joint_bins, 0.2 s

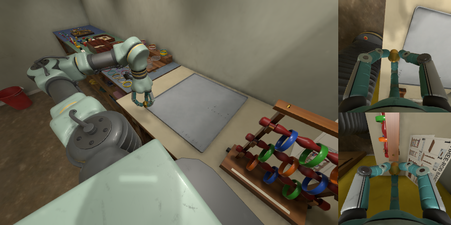R joints 139 23 -115 77 -89 122 -153, 485 -152 421, -1 0 -100, 93 -37 -1, 22, tips 0 -19 146, 16 10 146, -17 10 146. L joints 98 106 -88 132 -127 122 34, 233 480 144, 0 0 -100, 64 77 0, 22, tips 0 18 146, 18 -10 146, -16 -9 146. Torso joints 300. Base. Head 54 48. Camera 73 61 554, 39 54 -74, 81 -59 -1

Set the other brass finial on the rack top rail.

128 128 128 128 128 128 127 13 128 128 128 128 128 128 129 129 128 128 127 128 128 128 129 129 13 128 128 128 128 128 128 128 128 128 128 128 129 128 128 128
